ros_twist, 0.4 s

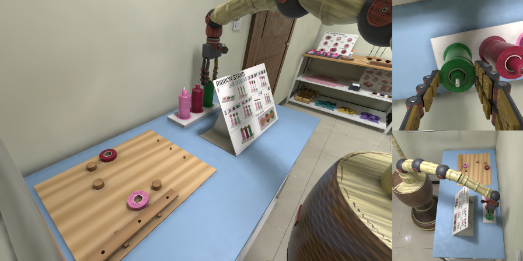R 753 -422 941, -1 0 -100, 25 97 0, 55. Base. Camera 288 416 1262, 44 -70 -55, -83 -56 5

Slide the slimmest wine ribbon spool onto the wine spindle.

twist: {linear: {x: 0.003, y: -0.001, z: 0.000}, angular: {x: 0.00, y: 0.00, z: 0.00}}
gripper: {position: 0.070}
cmd_vel: {linear: {x: 0.000, y: 0.000}, angular: {z: 0.000}}
